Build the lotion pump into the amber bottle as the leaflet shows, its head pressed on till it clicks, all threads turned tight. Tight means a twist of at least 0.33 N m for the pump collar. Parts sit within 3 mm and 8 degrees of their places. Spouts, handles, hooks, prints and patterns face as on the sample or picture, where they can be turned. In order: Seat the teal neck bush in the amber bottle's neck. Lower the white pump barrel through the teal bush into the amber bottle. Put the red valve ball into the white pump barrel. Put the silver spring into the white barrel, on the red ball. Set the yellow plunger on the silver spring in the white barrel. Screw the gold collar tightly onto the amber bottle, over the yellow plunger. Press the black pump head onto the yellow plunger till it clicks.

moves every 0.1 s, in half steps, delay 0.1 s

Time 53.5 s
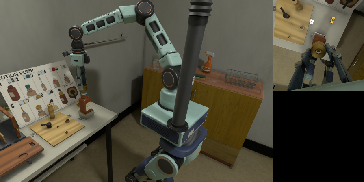C527 R429605464501600500501500600047e511509480

R500522500
R500528500
R500528500
R502524500
R502520500
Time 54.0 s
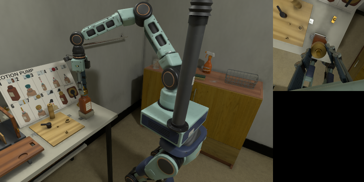C527 R429611463501600500501500600047e509511481

R500516500
R500510500
R498510500
hold
hold
R498510500500546500500
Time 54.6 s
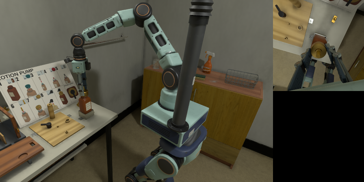C527 R430613464501600500501500600047e509511482

R498510500500592500500
R498510500500610500500
R498510500500610500500
R498510499500610500500
R498508499500612500500
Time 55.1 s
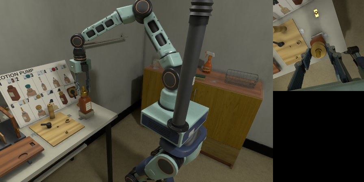C527 R430613464500600499576500566047e508507475

R498508499500610500500
R498508499500610500500
R498508499500610500500
R498508499500612500500
R498508499500610500500
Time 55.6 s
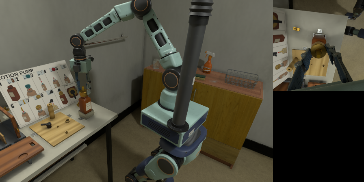C527 R430613464501600500595499468047e507502465

R498508499500612500500
R497508497500612500500
R497506497500610500500
R497506497500608500500
R498506499500610502500
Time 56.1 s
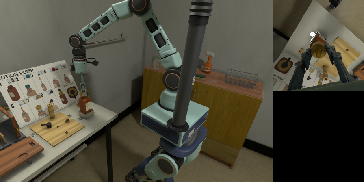C527 R430613464501600500521500402047e505500457

R498506499500612502500
R498506499498612500500
R497506497500612500500
R497506497500612500500
R498506499500612502500
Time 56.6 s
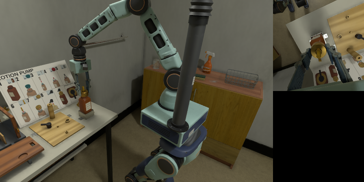C527 R430614463501600500426501432047e504499450

R498506499500610502500
R498504499500612500500
R496504499500610500500
R498504499500612502500
R498504499500610502500
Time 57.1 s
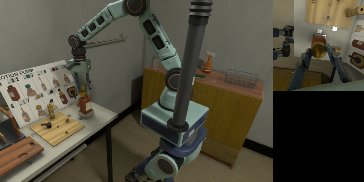C527 R430614463501600500404501529047e502499443

R498504499500608500500
R498504499500608500500e494502483
R498504499500610500500
R498504499500610500500
R498502499500598500500
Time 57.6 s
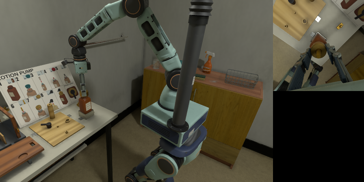C527 R430614464501600499476501597047e500500438

R498502499500578500500
R498502499500546500500
R498502499500516500500
hold
hold
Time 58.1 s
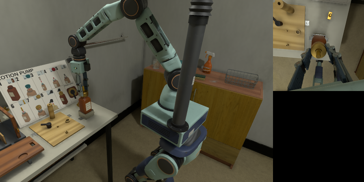C527 R429614464501600500523500597047e499500434

R500502498500500502510
R500502498500500502509
R500502500500500500500
R498500500
R498500500500476500500
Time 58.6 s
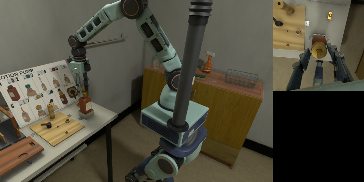C527 R429614464501600500523500597057e499500433

R500500498500434500500
R502500500500406500500
R500500500500398500500
R500500500500396500500
R500500500500396500500
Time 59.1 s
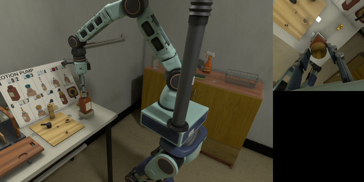C527 R429614463501600500454500589057e500500437

R502500500498396500500
R501500498498396499500
R500500500500396500500
R500500500500394500500
R502500500500396500500
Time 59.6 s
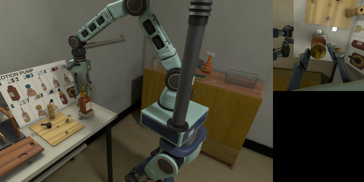C527 R429614463500600500400501509057e502499444

R500500500500396500500
R500500500500394500500
R500500500500396500500
R502500501500398500500
R502500501500398500500
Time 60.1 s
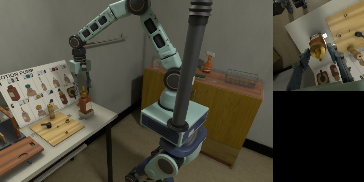C527 R429614463500600500438500422057e504499450

R500500500500396498500
R500500500500396498500
R498502500500396500500
R500502500500394500500
R500500500500396500500
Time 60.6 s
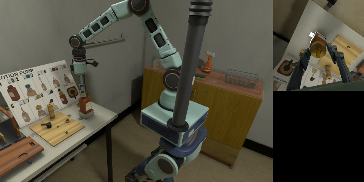C527 R430614463501600500531500405057e505500456

R500500502500396500500e508508533
R500500502500396500500
R500500500500396500500
R498500499500396500500
R498500500500398500500
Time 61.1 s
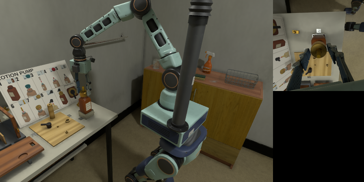C527 R430614464501600500597500474057e507502464

R499500502500396500500
R500500500500396500500
R500502498500394498500
R500502500500396498500
R500500500500396500500
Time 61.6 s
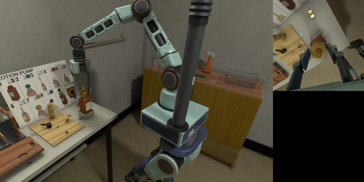C527 R429614463501600500575499567057e507506473

R500500500500396500500
R500500500500404500500
R500500500498416500500e505522534
R500500500498442500500
R500500500500474500500
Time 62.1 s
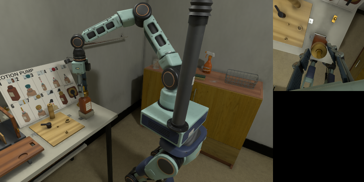C527 R429614463501600499496501600057e509511481

hold
R500500500500500500500
R500502502500500500480
hold
hold
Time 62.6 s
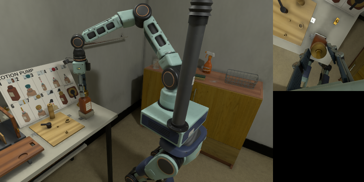C527 R429614464501600500490500599055e509512483

hold
hold
hold
hold
hold
R500500500500544500500
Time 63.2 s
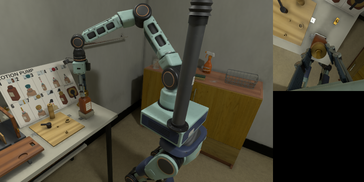C527 R429614463501600500490500599048e509512483

R500500500500588500500
R500500498500604500500
R500500498500602500500
R500500498500604500500
R500500498500606500500
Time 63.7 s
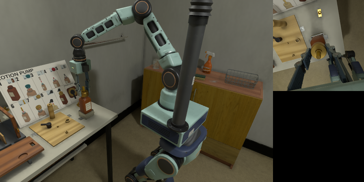C527 R430614464501600500566499575048e508508476

R500500498500604502500
R500500498499604502500
R500500498499604502500
R498500499500604500500
R498500499500606500500
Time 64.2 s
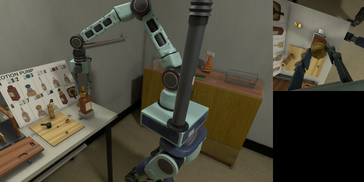C527 R430614464501600500599499487048e507503467

R500502500500606502500
R500502500500604502500
R500502500500604502500
R500502498500604500500
R500502498500604500500
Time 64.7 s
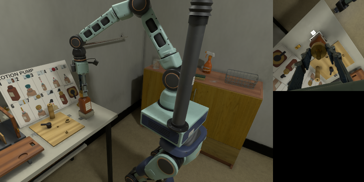C527 R430614464501600500542499409048e505501459

R500502498500602500500
R500502498498604500500
R500502498498604500500
R500502498500602500500
R498502499500604500500
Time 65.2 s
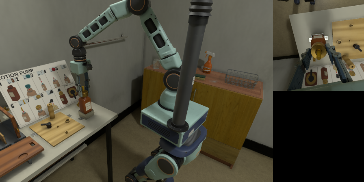C527 R430615464501600500448501415048e504499452

R498502499498604500500
R498502499499604502500
R498500499499604502500
R498500499500604502500
R498500499500602502500
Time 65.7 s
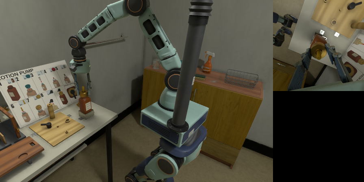C527 R430615463501600500400501497048e502499445

R498500500500604502500
R498500500500606502500
R500500500500606502500e496500485
R500500500500602502500
R500500502500602500500
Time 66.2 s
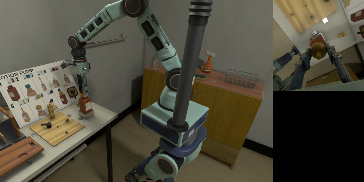C527 R429615463501600500443500582048e500500439

R500500500500602500500
R500500500500592500500
R500500500500574500500
R500500500500542500500
R500500498498516500500
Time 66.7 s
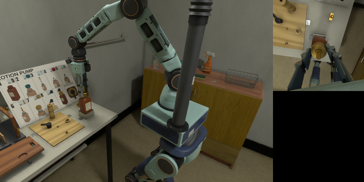C527 R429615464501600500520500598048e499500434

hold
hold
R500500498498500500510
R500500498498500500509
hold
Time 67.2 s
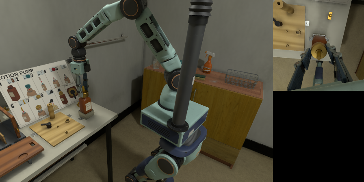C527 R429615463501600500523500597055e498500433

hold
R500500502500492500500
R500500500500456500500
R500500500500416500500
R500500500500398500500
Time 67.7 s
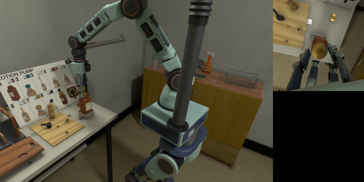C527 R429615463501600500500500600057e499500434

R500500500500396500500
R502500500500396500500
R502500500500396500500
R502500500500396500500
R500500500500396500500
